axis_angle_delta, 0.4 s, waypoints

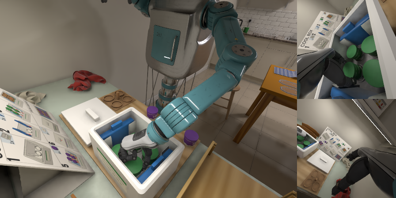R 405 -38 495, 0 0 -100, 100 0 0, 96, tips 15 -12 123, 21 106 124, 4 106 125. L 628 378 87, 18 17 -97, -67 74 0, 35, tips 15 -12 125, 15 -79 126, 6 -45 63. Camera 764 555 501, -57 -58 -59, -75 66 8

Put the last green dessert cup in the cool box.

right position: 0.0 0.0 0.0
left position: 0.0 0.0 -1.1; rotation: 0.38 -0.19 0.90 0.6; gripper: 2.0; thumb: 0.1 -1.4 -0.2; index: 0.1 1.4 -0.2; middle: 0.0 0.0 0.0
